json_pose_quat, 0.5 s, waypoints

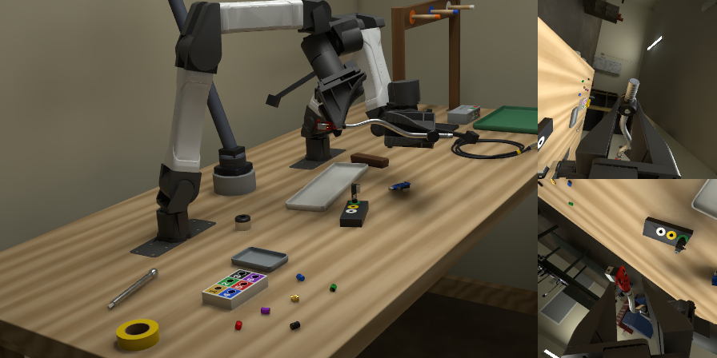R 319 -81 192, 60 -25 -76, -43 70 -57, 41. L 477 21 161, 37 -93 9, 3 11 99, 23. Camera 1006 -1376 544, -53 80 -29, 84 53 -7
{"right": {"position": [0.319, -0.081, 0.192], "rotation": [0.258, -0.313, 0.884, -0.232], "gripper": 0.041}, "left": {"position": [0.477, 0.021, 0.161], "rotation": [0.730, 0.657, 0.150, 0.112], "gripper": 0.023}}

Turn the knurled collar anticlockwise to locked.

{"right": {"position": [0.319, -0.077, 0.189], "rotation": [0.096, -0.158, 0.969, 0.162]}, "left": {"gripper": 0.013}}
